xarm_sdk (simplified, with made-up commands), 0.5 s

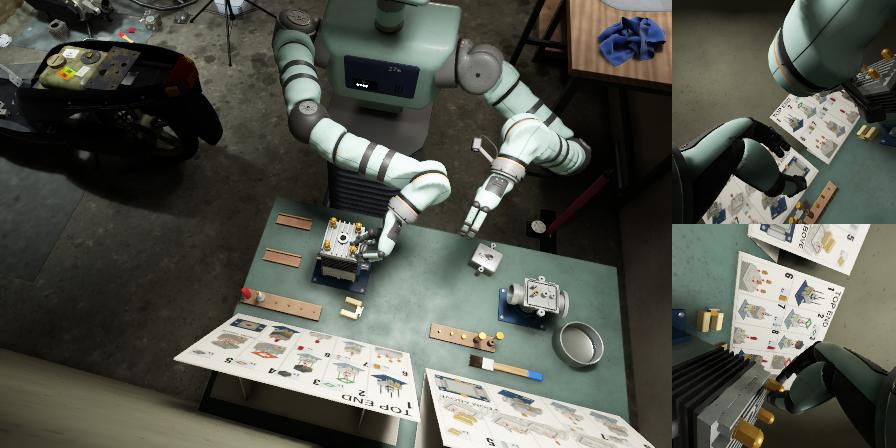R 596 42 202, 18 -82 -54, 98 22 0, 5, tips 12 26 104, 14 51 105, 6 38 53. L 508 260 242, 41 -13 -90, -86 26 -43, 37, tips 12 -14 105, 17 -64 105, 4 -64 106. Base. Camera 933 93 969, -45 -12 -89, -24 97 -1
right.set_servo_cartesian([596.5, 42.2, 201.9, 180.0, 57.1, 102.4])
right.set_gripper_position(58)
right.move_thumb(12.1, 26.2, 104.3)
right.move_index(13.7, 50.8, 104.8)
right.move_middle(5.8, 37.7, 52.9)
left.set_servo_cartesian([508.2, 259.9, 241.7, -154.3, -0.3, -106.8])
left.set_gripper_position(393)
left.move_thumb(12.5, -14.3, 104.8)
left.move_index(17.2, -64.1, 105.5)
left.move_middle(3.6, -64.2, 105.5)
base.move(0.0, 0.0, 0.0)

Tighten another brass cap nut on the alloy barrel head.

right.set_servo_cartesian([596.6, 42.3, 201.9, 180.0, 57.1, 102.4])
right.set_gripper_position(131)
right.move_thumb(12.2, 21.1, 103.3)
right.move_index(12.7, 56.0, 104.9)
right.move_middle(5.3, 37.0, 59.7)
left.set_servo_cartesian([508.0, 260.0, 241.8, -154.3, -0.2, -106.8])
left.set_gripper_position(391)
left.move_thumb(12.3, -14.3, 104.8)
left.move_index(17.2, -64.2, 105.4)
left.move_middle(3.6, -64.3, 105.5)
